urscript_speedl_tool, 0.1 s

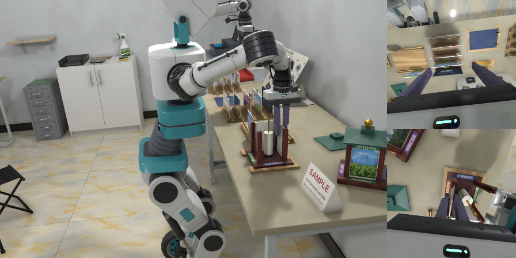R 297 522 1204, 0 100 0, -100 0 -9, 18. L 244 342 1770, 0 100 0, -13 0 99, 128. Base. Camera 634, -3 37 93, 100 7 0

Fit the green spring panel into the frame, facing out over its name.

speedl(in_tool([0.000, 0.001, -0.069, 0.00, 0.00, 0.00]), a=5) # right
rq_move(219) # right
speedl(in_tool([0.000, 0.000, 0.000, 0.00, 0.00, 0.00]), a=5) # left
rq_move(0) # left
set_base([0.000, 0.000, 0.00])
